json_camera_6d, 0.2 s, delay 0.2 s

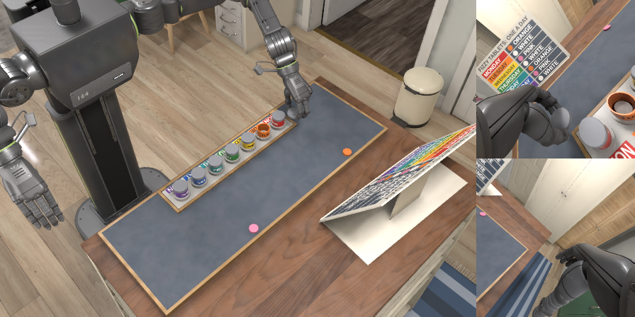R -385 90 963, 3 62 78, 67 57 -48, 81, tips 13 -10 103, 18 89 104, 3 90 105, -11 90 102, -24 88 86. L 165 -139 1403, 4 63 78, -58 -62 53, 33, tips 12 -16 104, 20 -62 105, 5 -62 105, -8 -34 49, -18 -33 44. Camera 1106, -3 -63 -78
{"right": {"position": [-0.385, 0.090, 0.963], "rotation": [0.741, -0.538, 0.402, 0.671, 0.566, -0.479], "gripper": 0.081, "thumb": [0.013, -0.010, 0.103], "index": [0.018, 0.089, 0.104], "middle": [0.003, 0.090, 0.105], "ring": [-0.011, 0.090, 0.102], "little": [-0.024, 0.088, 0.086]}, "left": {"position": [0.165, -0.139, 1.403], "rotation": [-0.811, 0.476, -0.340, -0.583, -0.619, 0.526], "gripper": 0.033, "thumb": [0.012, -0.016, 0.104], "index": [0.020, -0.062, 0.105], "middle": [0.005, -0.062, 0.105], "ring": [-0.008, -0.034, 0.049], "little": [-0.018, -0.033, 0.044]}}

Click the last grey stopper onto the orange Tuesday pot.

{"right": {"position": [-0.385, 0.091, 0.963], "rotation": [0.742, -0.538, 0.400, 0.669, 0.567, -0.480], "gripper": 0.081, "thumb": [0.013, -0.010, 0.103], "index": [0.018, 0.089, 0.104], "middle": [0.003, 0.090, 0.105], "ring": [-0.011, 0.090, 0.102], "little": [-0.024, 0.088, 0.086]}, "left": {"position": [0.081, -0.110, 1.389], "rotation": [-0.812, 0.471, -0.344, -0.583, -0.621, 0.524], "gripper": 0.019, "thumb": [0.014, -0.033, 0.100], "index": [0.019, -0.054, 0.103], "middle": [0.005, -0.055, 0.103], "ring": [-0.008, -0.035, 0.048], "little": [-0.018, -0.034, 0.043]}}
